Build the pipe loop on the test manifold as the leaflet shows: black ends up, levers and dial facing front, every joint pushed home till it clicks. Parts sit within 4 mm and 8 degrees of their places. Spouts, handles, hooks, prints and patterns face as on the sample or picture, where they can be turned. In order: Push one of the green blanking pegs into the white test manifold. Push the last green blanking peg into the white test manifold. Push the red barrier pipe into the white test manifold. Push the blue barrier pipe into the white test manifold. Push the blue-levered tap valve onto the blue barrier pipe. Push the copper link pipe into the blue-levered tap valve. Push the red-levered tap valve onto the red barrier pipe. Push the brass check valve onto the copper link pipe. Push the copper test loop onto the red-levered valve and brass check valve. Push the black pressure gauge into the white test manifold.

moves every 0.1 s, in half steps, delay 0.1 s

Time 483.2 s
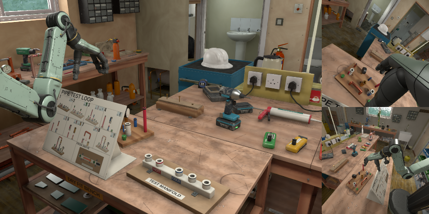C522 R422579551500600500565500576115t519487648i527625649m505626650r484626645e395589473

hold
R500496500
R500486500e500486500
R500472500e499470499
R501458499e500460500
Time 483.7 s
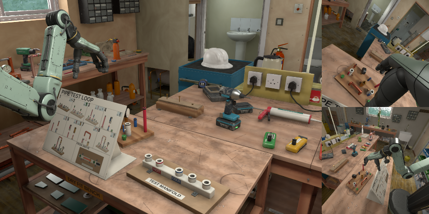C522 R422576551500600500565500576115t519487648i527625649m505626650r484626645e395588473

R500450497e502454504
R500452500e502454504
R500458500e500458500
R500458500e500458500
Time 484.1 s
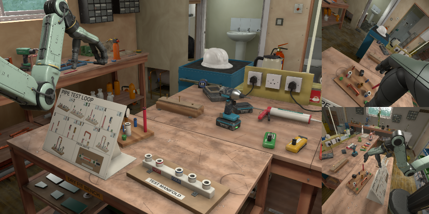C522 R422564551500600500565500576115t519487648i527625649m505626650r484626645e395575473

R500458500e500458500
R500458500e500458500
R500458500e500460500
R500460500e500460500
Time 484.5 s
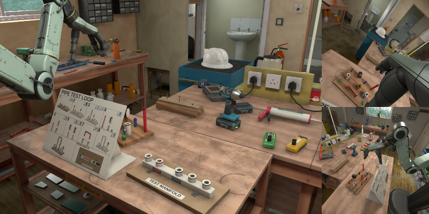C522 R422555551500600500565500576115t519487648i527625649m505626650r484626645e395566474

R500460500e500460500
R500462500e500462497
R500470500e500466494
R501484499e498480493
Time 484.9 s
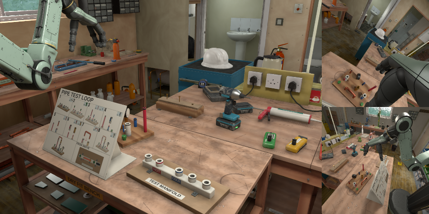C522 R422547551500600500565500576115t519487648i527625649m505626650r484626645e395557473

hold
hold
hold
hold
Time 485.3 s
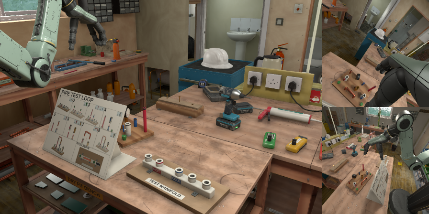C522 R422547550500600500565500576115t519487648i527625649m505626650r484626645e395557472

hold
B502500503
B508500512
B516500526
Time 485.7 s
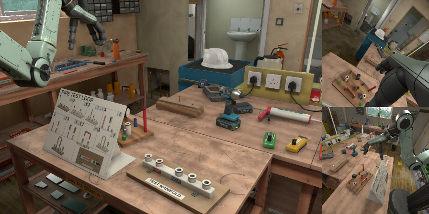C522 R421546551500600500564500577115t519487648i527625649m505626650r484626645e395557473

R499504507 B523501538
B529501548
B533502553
R498500501 B535502556
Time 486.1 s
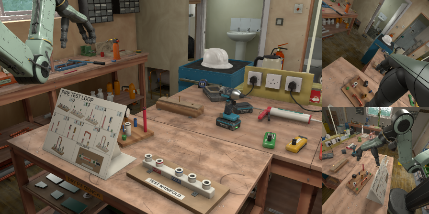C522 R402547568500600500552500585115t519487648i527625649m505626650r484626645e389557487

B534502554
B532501549
B527501542
B520501533
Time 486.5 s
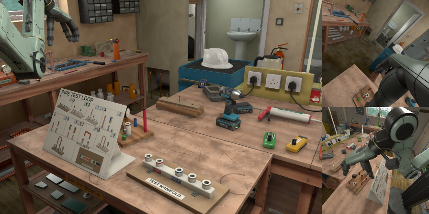C522 R384547582500600500540500592115t519487648i527625649m505626650r484626645e382557498

B512500521
R501496493
R503496494
R504496495
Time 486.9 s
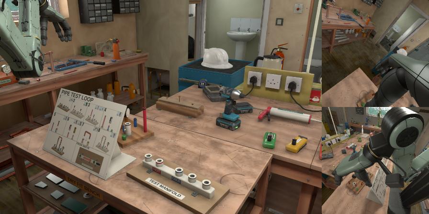C522 R376547586500600500535500594115t519487648i527625649m505626650r484626645e378557503

hold
hold
hold
hold
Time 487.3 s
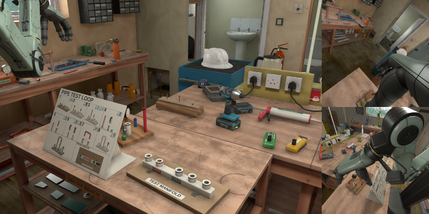C522 R376546586500600500535500594115t519487648i527625649m505626650r484626645e378557503

hold
hold
hold
hold
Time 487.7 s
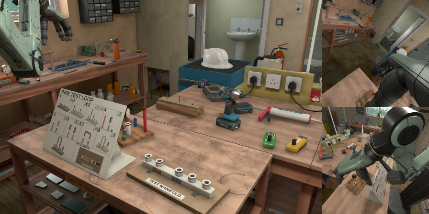C522 R376546585500600500535500594115t519487648i527625649m505626650r484626645e378557503

Ri501500500r500497500
Ri502500500m501500500r500471500
Ri503500500m502500500r501436480
Rm503500500r502431450
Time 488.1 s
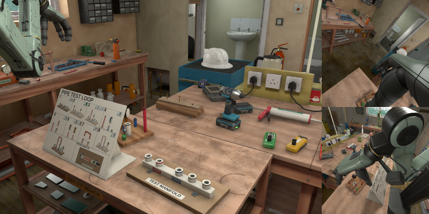C522 R376546586500600500535500594115t519487648i529625649m506626650r484593644e378557503

Rr503455442
Rr502485459
hold
Rr500499492
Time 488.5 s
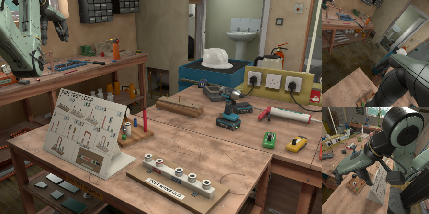C522 R376546586500600500535500594115t519487647i530625649m508626650r487548585e378557503

R502502499t500502501i500495501m500498500r500500495
R507514501500496500500t500505501i500492501m500494500
R513528502499490498500t500509501i500490500m500491500
R520546503497484499500t500511501i500490500m500490500
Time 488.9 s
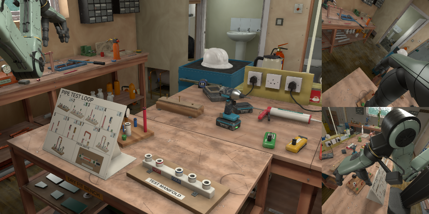C522 R377549586500600500533500594111t520490648i530618650m508622650r487548580e379558503

R529562503497480499500t500510501i500490500m500490500
R536580504497474499500t500506500i500490500m500489500
R539592505497470499500t500504499i500489500m500489500
R540598504497470499500t500502498i500489500m500489500
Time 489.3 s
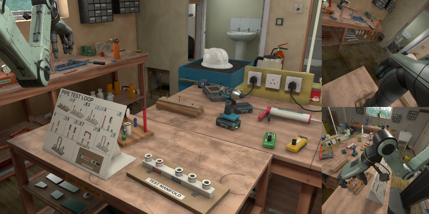C522 R385567587502600497513503599084t520502649i530603650m508607650r487548580e387567495

R540598504499470498500t500506499i500489500m500489500
R540598504499470498500t500509500i500489500m500489500
R539596506497470499500t500510500i501495500m500489500
R539596506496470497500t500511500i500495500m500495500
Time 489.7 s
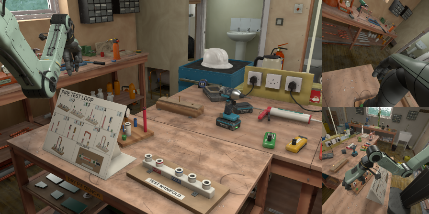C522 R393586587504600496492505600065t520509649i530591650m508595650r487548580e393572488

R541596505498470496500t500511500i500497500m500495500
R541596505499470498500t500511500i500497500m500497500
R540598504497470499500t500503499i500496499m500496499r500500499
R540598504497470499500t501516497i499490498m500490497r500500497
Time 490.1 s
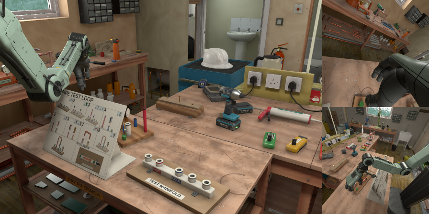C522 R402608589507600494469508595047t520522649i531588650m508588650r487548580e399574484

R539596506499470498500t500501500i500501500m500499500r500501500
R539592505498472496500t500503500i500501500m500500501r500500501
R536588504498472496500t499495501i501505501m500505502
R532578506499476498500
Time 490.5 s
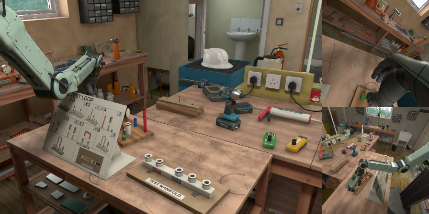C522 R412631590510599493446511584040t520527648i530586649m508585650r487548580e405571488

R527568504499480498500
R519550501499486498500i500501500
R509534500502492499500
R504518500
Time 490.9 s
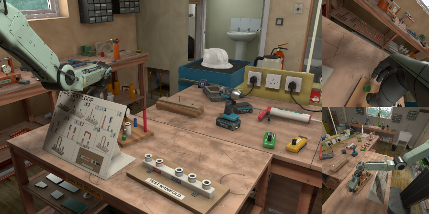C522 R416643590512599493438513577043t519525648i531587650m508587650r487548580e409566492

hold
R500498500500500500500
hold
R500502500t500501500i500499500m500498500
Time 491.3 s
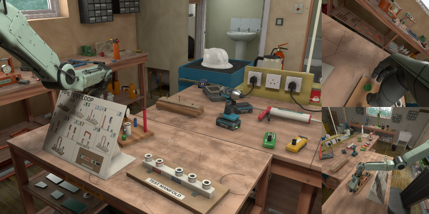C522 R416644590512599494437512577043t519525648i531587650m508587650r487548580e409566493

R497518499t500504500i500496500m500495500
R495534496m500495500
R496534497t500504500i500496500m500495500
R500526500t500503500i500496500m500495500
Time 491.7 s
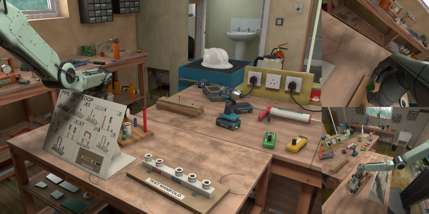C522 R416649589512599494437512577036t520528648i531584650m508582650r487548580e409565494

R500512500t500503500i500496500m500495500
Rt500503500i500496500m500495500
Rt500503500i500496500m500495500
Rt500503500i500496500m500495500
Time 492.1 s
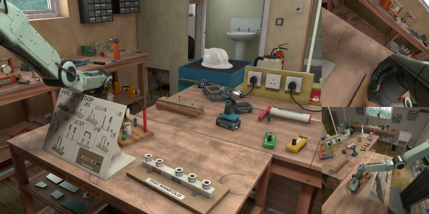C522 R416652590512599494437512577026t520532648i531578650m508576650r487548580e410564495

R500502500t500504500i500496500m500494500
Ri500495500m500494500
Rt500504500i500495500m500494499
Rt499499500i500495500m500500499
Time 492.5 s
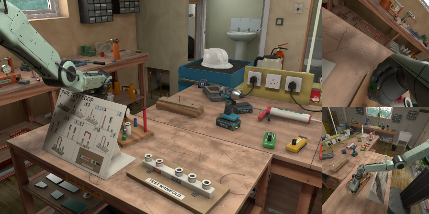C522 R416652590512599494437512577019t520534649i531573650m508570651r487548580e410564495

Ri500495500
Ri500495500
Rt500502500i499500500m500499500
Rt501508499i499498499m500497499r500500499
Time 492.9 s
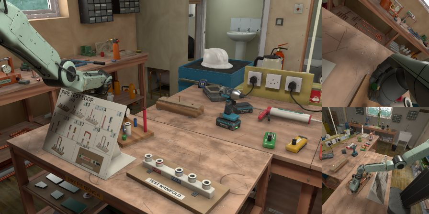C522 R416652590512599494437512577018t519533649i531569650m508571650r487548580e410564495

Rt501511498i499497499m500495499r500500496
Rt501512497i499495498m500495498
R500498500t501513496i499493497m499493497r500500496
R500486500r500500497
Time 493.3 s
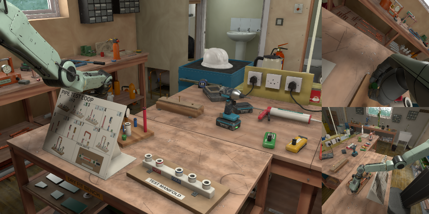C522 R416652590512599494437512577015t520536648i531569650m508570650r487548576e410564495

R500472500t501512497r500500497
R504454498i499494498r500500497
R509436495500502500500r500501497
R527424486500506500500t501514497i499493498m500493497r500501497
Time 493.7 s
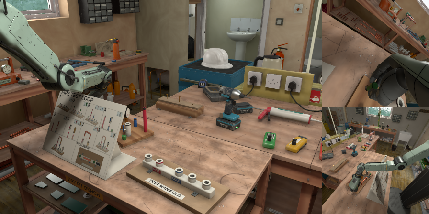C522 R417642589512599494437512577014t520536648i531569650m508570650r487548572e409567491

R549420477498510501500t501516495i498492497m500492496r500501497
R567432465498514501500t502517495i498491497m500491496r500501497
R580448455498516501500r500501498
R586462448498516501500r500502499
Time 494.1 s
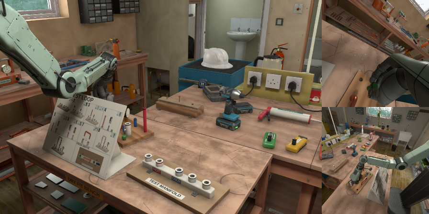C522 R428628583511599494444512582014t520537648i531569650m508570650r487550569e412571486

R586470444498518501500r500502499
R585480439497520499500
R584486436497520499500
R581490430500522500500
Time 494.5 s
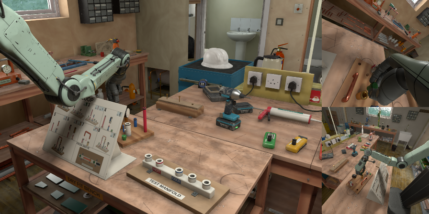C522 R447622570510599492456512589014t520537648i531569650m508570650r487552567e417575477

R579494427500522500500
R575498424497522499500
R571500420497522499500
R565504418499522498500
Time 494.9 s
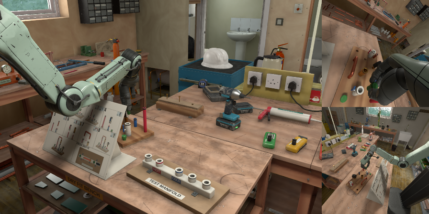C522 R466621551508599490474512596014t520537648i531569650m508570650r487552567e421580464

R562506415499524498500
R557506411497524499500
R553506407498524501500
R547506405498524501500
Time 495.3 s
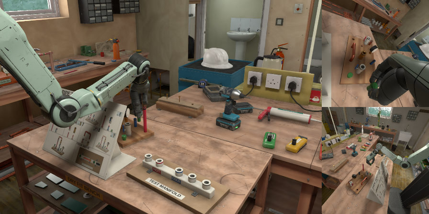C522 R479622531506599489492511599014t520537648i531569650m508570650r487552567e421585453

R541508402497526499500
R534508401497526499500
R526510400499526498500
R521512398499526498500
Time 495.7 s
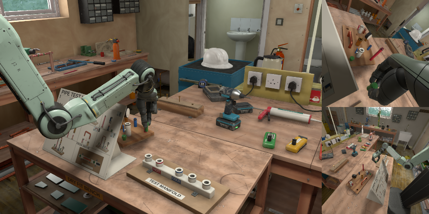C522 R486624509504599488512511599014t520537648i531569650m508570650r487552567e416589442

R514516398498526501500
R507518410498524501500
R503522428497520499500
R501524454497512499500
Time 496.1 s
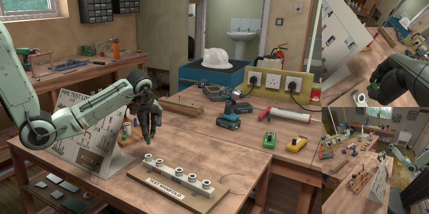C522 R488628489501599487530512595014t520537648i531569650m508570650r487552567e408592433

R500526478497506499500
R499518494t501514496i499493497
Rt500511497i499494498m500493497
hold
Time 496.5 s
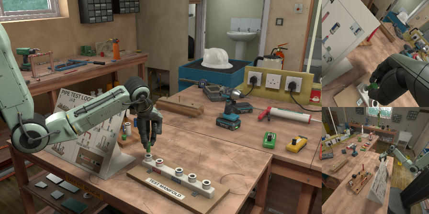C522 R488631486501599486532513594014t520536648i531569649m508570650r487552567e406592432

hold
R498508501504500500500m499493497
R498516501507500501500
R497518499
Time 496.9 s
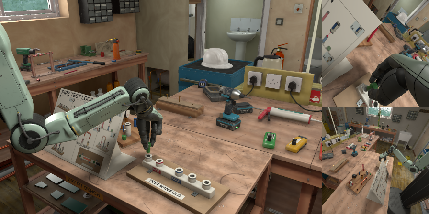C522 R488633486501599488532511594014t519536648i531569650m508570650r487552567e405592432

R500516500503500501500
R500514500
R500510500
R500510500
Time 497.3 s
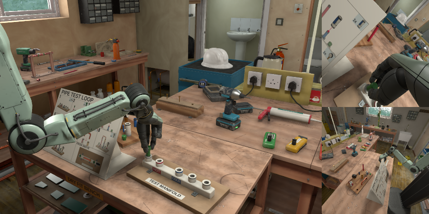C522 R488636486500600490532509594014t519536648i531569650m508570650r487552567e404592431

R500510500
R500506500
R500502500
hold
